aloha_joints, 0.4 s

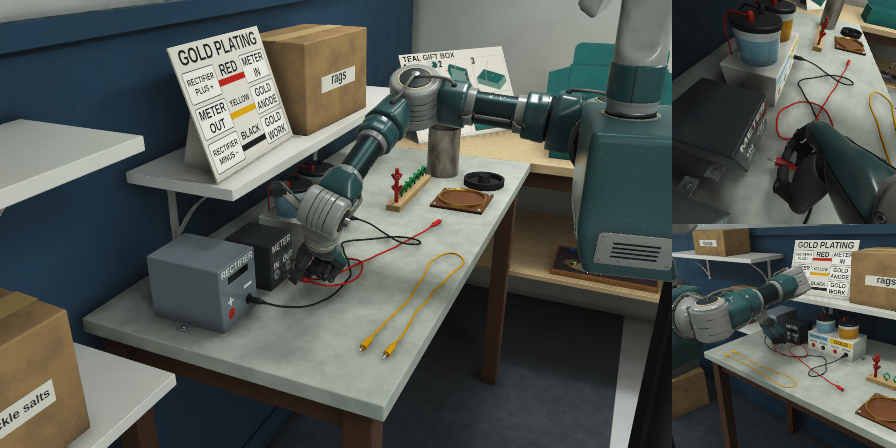R joints 97 9 -117 87 -102 92 13, 576 -10 21, 45 9 -89, -22 -95 -21, 0, tips 18 35 106, 19 56 108, 7 45 63, -10 43 56, -22 41 51. Torso joints 589. Base. Camera 202 1002 614, 26 -88 -40, -96 -28 -1
[1.698, 0.153, -2.036, 1.518, -1.775, 1.599, 0.220, 0.00, 0.018, 0.035, 0.106, 0.019, 0.056, 0.108, 0.007, 0.045, 0.063, -0.010, 0.043, 0.056, -0.022, 0.041, 0.051, 0.589, 0.000, 0.000, 0.000]

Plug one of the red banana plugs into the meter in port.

[1.694, 0.153, -2.038, 1.512, -1.782, 1.590, 0.209, 0.00, 0.018, 0.039, 0.104, 0.019, 0.053, 0.106, 0.007, 0.045, 0.063, -0.010, 0.043, 0.056, -0.021, 0.041, 0.051, 0.589, 0.000, 0.000, 0.000]
